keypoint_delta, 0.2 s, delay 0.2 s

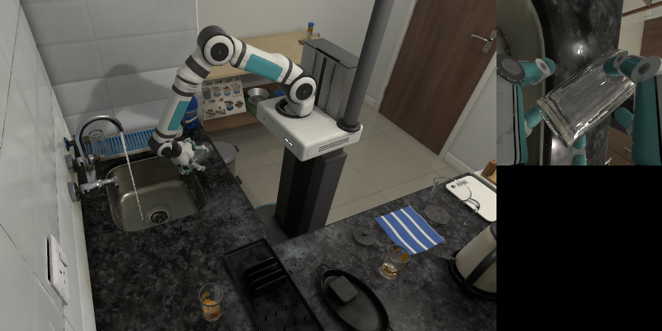R -188 930 1101, 39 72 57, 91 -21 -36, 96, tips 0 -55 147, 53 -17 146, 33 45 147, -33 46 147, -53 -17 146. Base. Camera 1804, 3 66 75, 100 -5 0

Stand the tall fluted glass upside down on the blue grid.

R500503501525494491477505510t500518500i496501500m498497500r511485500l498499500
